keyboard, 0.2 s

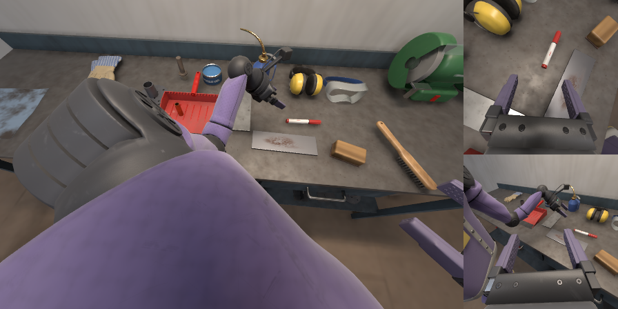R 230 182 22, -53 12 84, 85 -2 53, 68. L 150 374 400, 73 66 18, 25 -1 -97, 68. Camera 507, 0 89 45, 100 0 0

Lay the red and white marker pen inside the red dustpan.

R> d1 f8
